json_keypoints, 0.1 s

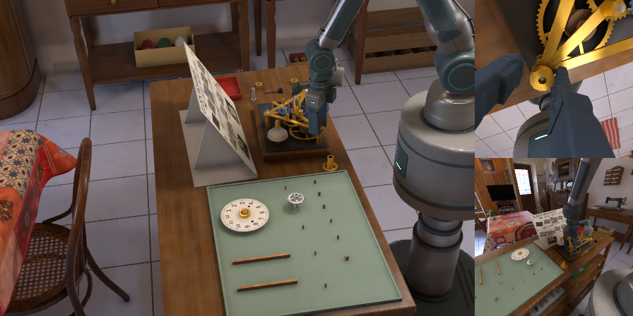R 405 -37 99, -5 -9 -99, -46 -88 10, 35. Base. Camera 554 1607 1242, 5 -79 -61, -100 -3 -5
{"arm": {"points": [412.0, -26.2, 218.5, 418.0, -12.8, 96.3, 392.9, -61.0, 102.0]}, "base": [0.0, 0.0, 0.000]}

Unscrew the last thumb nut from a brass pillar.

{"arm": {"points": [412.8, -25.1, 218.4, 420.1, -9.6, 96.0, 392.3, -61.8, 102.1]}, "base": [0.0, 0.1, 0.000]}
